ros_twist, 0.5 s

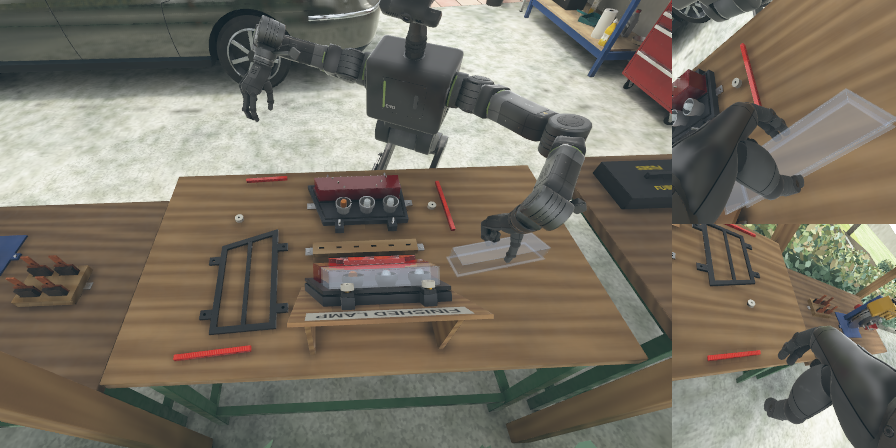R 433 -356 208, -1 0 -100, 99 -14 -1, 55, tips 15 12 124, 23 81 125, 6 81 125, -10 41 66, -21 39 60. L 522 432 78, 20 17 -96, 74 61 27, 54, tips 15 -11 124, 23 -80 126, 6 -80 125, -9 -40 59, -21 -40 53. Base. Camera 1151 280 783, -56 -29 -77, -46 89 -1

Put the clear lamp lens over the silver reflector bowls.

right_twist: {linear: {x: 0.000, y: 0.000, z: 0.000}, angular: {x: 0.00, y: 0.00, z: 0.00}}
right_gripper: {position: 0.054}
right_thumb: {thumb_x: 0.000, thumb_y: 0.000, thumb_z: 0.000}
right_index: {index_x: 0.000, index_y: 0.000, index_z: 0.000}
right_middle: {middle_x: 0.000, middle_y: 0.000, middle_z: 0.000}
right_ring: {ring_x: 0.000, ring_y: 0.000, ring_z: 0.000}
right_little: {little_x: 0.000, little_y: 0.000, little_z: 0.000}
left_twist: {linear: {x: -0.078, y: -0.152, z: 0.084}, angular: {x: 0.01, y: -0.01, z: 1.32}}
left_gripper: {position: 0.039}
left_thumb: {thumb_x: -0.002, thumb_y: -0.001, thumb_z: 0.000}
left_index: {index_x: 0.000, index_y: 0.000, index_z: 0.000}
left_middle: {middle_x: 0.000, middle_y: 0.000, middle_z: 0.000}
left_ring: {ring_x: -0.002, ring_y: -0.001, ring_z: -0.001}
left_little: {little_x: 0.000, little_y: 0.000, little_z: 0.000}
cmd_vel: {linear: {x: 0.000, y: 0.000}, angular: {z: 0.000}}
